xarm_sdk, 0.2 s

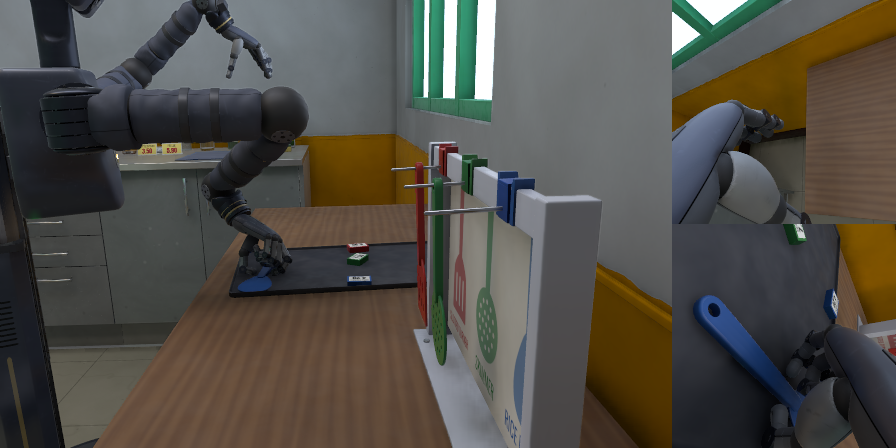R 378 -183 2, -21 -35 -91, 85 -53 0, 18, tips 17 24 106, 17 69 107, 7 44 74, -10 40 66, -22 39 59. L 527 308 438, 0 0 -100, -100 0 0, 96, tips 15 12 123, 21 -106 124, 4 -106 125, -13 -107 122, -28 -104 102. Base. Camera 59 -1209 377, 42 87 -24, 90 -44 -3
right.set_servo_cartesian([377.8, -183.4, 2.5, 179.8, 24.0, 57.7])
right.set_gripper_position(156)
right.move_thumb(16.8, 24.1, 106.5)
right.move_index(16.9, 69.5, 107.5)
right.move_middle(6.6, 43.9, 73.7)
right.move_ring(-10.2, 40.1, 65.9)
right.move_little(-21.6, 39.0, 59.2)
left.set_servo_cartesian([527.1, 307.7, 438.2, 180.0, 0.0, -90.0])
left.set_gripper_position(850)
left.move_thumb(15.1, 12.0, 123.1)
left.move_index(21.1, -105.7, 124.2)
left.move_middle(4.0, -106.2, 125.3)
left.move_ring(-12.5, -106.9, 121.5)
left.move_little(-28.1, -104.4, 102.2)
base.move(0.0, 0.0, 0.0)

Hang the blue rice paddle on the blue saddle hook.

right.set_servo_cartesian([377.6, -183.0, 1.3, 180.0, 24.0, 57.8])
right.set_gripper_position(97)
right.move_thumb(17.8, 28.9, 106.4)
right.move_index(17.9, 64.6, 107.5)
right.move_middle(6.6, 44.0, 73.6)
right.move_ring(-10.3, 40.2, 66.1)
right.move_little(-21.2, 39.2, 58.8)
left.set_servo_cartesian([527.4, 307.7, 438.1, 180.0, 0.0, -90.0])
base.move(-0.2, 0.0, 0.0)
